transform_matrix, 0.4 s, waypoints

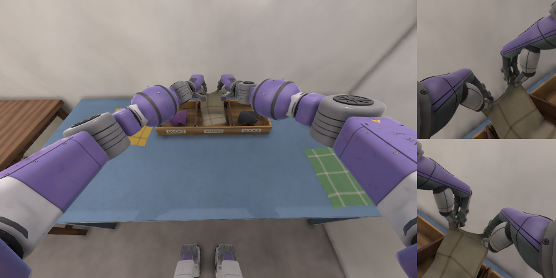R 731 -61 175, 46 24 -85, 85 18 50, 0, tips 16 44 122, 21 57 126, 4 54 124, -13 51 122. L 731 24 174, 46 -24 -85, -85 17 -51, 0, tips 15 -40 125, 24 -51 126, 4 -49 126, -13 -47 122. Base. Head 0 54. Camera 123 0 599, 59 0 -81, 0 -100 0
right matrix: -0.274 0.845 0.459 0.731 0.954 0.177 0.244 -0.061 0.125 0.504 -0.854 0.175; gripper: 0.000; thumb: 0.016 0.044 0.122; index: 0.021 0.057 0.126; middle: 0.004 0.054 0.124; ring: -0.013 0.051 0.122
left matrix: -0.267 -0.846 0.461 0.731 -0.955 0.169 -0.242 0.024 0.127 -0.505 -0.854 0.174; gripper: 0.000; thumb: 0.015 -0.040 0.125; index: 0.024 -0.051 0.126; middle: 0.004 -0.049 0.126; ring: -0.013 -0.047 0.122
base: 0.000 0.000 0.000
head: -0.001 0.943

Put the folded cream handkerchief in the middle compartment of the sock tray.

right matrix: -0.274 0.829 0.487 0.754 0.955 0.172 0.243 -0.061 0.117 0.532 -0.839 0.143; thumb: 0.017 0.057 0.117; index: 0.020 0.045 0.121; middle: 0.004 0.051 0.123; ring: -0.013 0.052 0.122
left matrix: -0.272 -0.832 0.484 0.753 -0.955 0.170 -0.244 0.023 0.120 -0.529 -0.840 0.143; thumb: 0.018 -0.064 0.116; index: 0.020 -0.037 0.120; middle: 0.004 -0.042 0.122
head: -0.002 0.942
